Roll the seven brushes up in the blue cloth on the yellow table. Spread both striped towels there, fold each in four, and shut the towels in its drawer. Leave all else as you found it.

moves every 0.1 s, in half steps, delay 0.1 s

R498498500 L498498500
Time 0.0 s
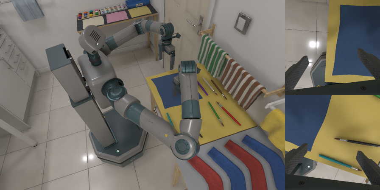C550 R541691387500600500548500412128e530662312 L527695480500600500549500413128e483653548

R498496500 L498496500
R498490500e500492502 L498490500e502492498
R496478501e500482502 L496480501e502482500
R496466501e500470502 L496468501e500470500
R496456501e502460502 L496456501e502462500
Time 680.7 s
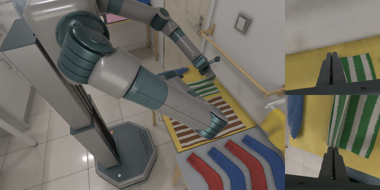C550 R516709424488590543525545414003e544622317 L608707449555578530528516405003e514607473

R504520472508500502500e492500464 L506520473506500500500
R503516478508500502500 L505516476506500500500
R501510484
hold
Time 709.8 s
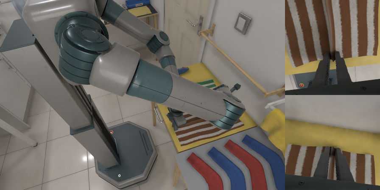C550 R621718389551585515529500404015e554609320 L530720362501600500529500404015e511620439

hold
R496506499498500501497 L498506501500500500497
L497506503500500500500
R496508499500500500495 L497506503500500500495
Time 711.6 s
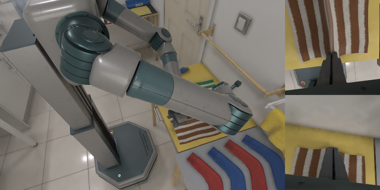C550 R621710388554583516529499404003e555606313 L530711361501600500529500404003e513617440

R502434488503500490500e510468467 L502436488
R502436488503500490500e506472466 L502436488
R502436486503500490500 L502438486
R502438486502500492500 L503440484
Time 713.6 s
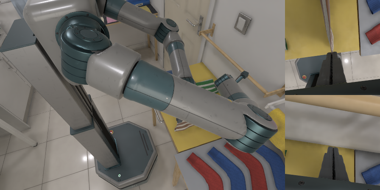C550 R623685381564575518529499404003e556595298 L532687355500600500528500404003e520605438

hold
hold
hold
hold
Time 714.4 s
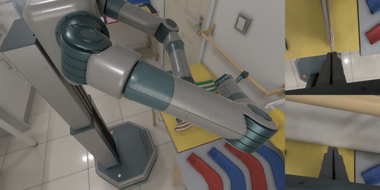C550 R623685381564575518529499404003e556595298 L532687355500600500528500404003e520605438

hold
hold
hold
hold
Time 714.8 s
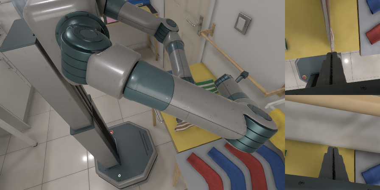C550 R623685381564575518529499404003e556595298 L532687355500600500529500404003e520605438

R498506501502502499500 L496508501
R498516501e498512508 L495516503
R496524507e497516511 L494524507
R495524511501500498500e501514519 L495524511499500498500
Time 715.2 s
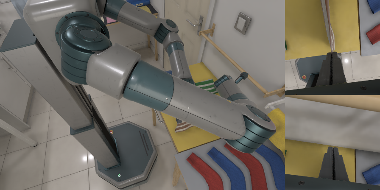C550 R623686381564575519528500404003e556595298 L532688355500600500528500404003e520606438

R494520521498500499500e501516530 L492522519493498496500
R491518529494500500500e505514539 L489520528489500495500
R487520536492500500500e507516552 L487520536483500495500
R485522543489500501500e507518561 L485522543481500494500
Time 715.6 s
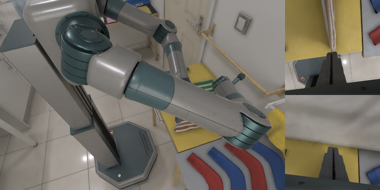C550 R622690384564575518528499404003e556598301 L531692358502600497529497404003e519608441

R484530547489500501500e505522566 L484530547480500496500
R482536551489500501500e502528576 L481536551480500496500
R482544553487502500500 L482544553480500496500
R482548553487502500500 L481548555481500494500e462530591
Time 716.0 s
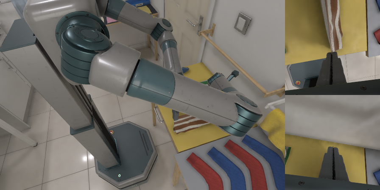C550 R620696392563576513528493404003e556602313 L529698366504599485529485405003e514613458

R481552557489502501500 L481552557481500494500e458532590
R483554557489500501500 L481554557479500494500e454530589
R481552555489500501500 L481554555479500494500
R482550553489500501500 L482552553479500494500
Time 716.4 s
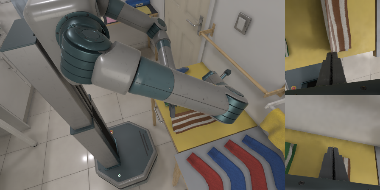C550 R618704400563577509528488405003e555606323 L526705373507597477528475407003e509617468

R482544551489500501500 L482546551481500494500
R483540549489500501500 L483540549481500494500
R485534543489500501500 L484534545481500494500
R486526540489500501500 L486528540481500494500
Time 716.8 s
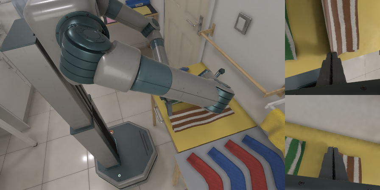C550 R615711408562578504528483405003e552611336 L524713381510594467527465410003e500622481

R488518532489502501500 L488520532479500494500
R490510526489502501500 L491512524481500494500
R493504517492500500500 L493506517487500496500
Re496498528
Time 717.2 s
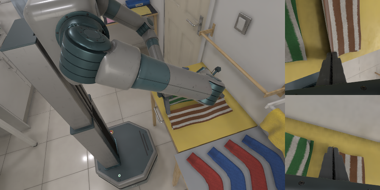C550 R614715413562579499527477406003e549614346 L522716387513589457526455414003e492624490

L497498503496500499500
L498498499
hold
hold
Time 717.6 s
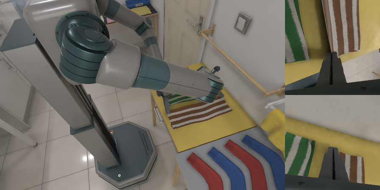C550 R613715414562578498528476407003e549614348 L522716387514588455525453416003e490624493

hold
hold
R499498498
R499500496 L499498498
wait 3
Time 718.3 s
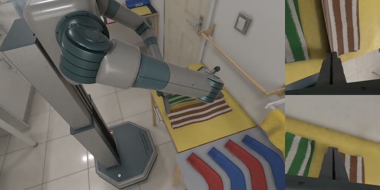C550 R614715414562578498528476407003e549614348 L522716387514588455526453416003e490624493

hold
R498496501500500500515 L496498501500500500515
R497496503500500500514 L495498503500500500514
R496496505 L496496505
R496496507 L496496507
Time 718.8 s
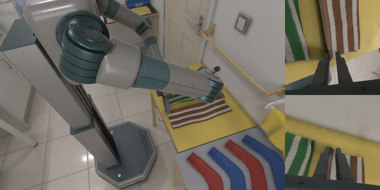C550 R614715414562578498528476407017e549614348 L522716387514588455526453416017e490624493

R495494511 L495492511
R492492514 L493490515e502486513
R490490518 L494490519e501486517
R490488520500500500505 L494490521500500500505e501484519
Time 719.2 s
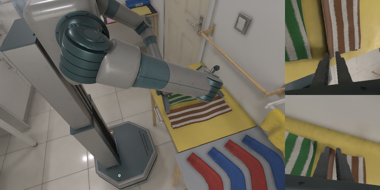C550 R613714416562578498528476407017e548614350 L521715389514588455526453416017e489624494

R492488520 L494490521e498486520
R492488519500500500497 L494490519e499488518
R494492513 L494492513500500500497e498490514
hold
